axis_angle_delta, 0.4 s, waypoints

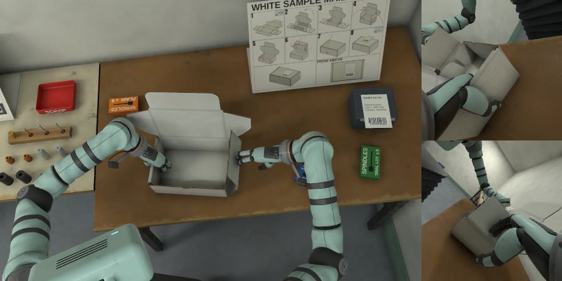R 516 -188 103, 0 42 -91, 0 91 42, 51, tips 13 8 104, 18 71 106, 3 71 105. L 507 98 14, 2 7 -100, 14 99 7, 2, tips 16 -32 104, 18 -48 104, 3 -47 101. Base. Camera 80 -236 1189, 41 14 -90, 14 -99 -9

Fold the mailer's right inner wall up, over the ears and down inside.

right position: -0.2 5.9 0.3; rotation: 1.00 0.06 -0.01 3.4; gripper: 5.3; thumb: 0.0 -0.1 0.0; index: 0.0 0.0 0.0; middle: 0.0 0.1 0.0
left position: -0.1 0.1 -1.2; rotation: -0.51 0.68 -0.52 0.3; gripper: 0.0; thumb: 0.2 -3.3 -2.0; index: -0.1 1.9 -1.0; middle: 0.0 0.4 -0.2
base: 0.0 0.0 0.0
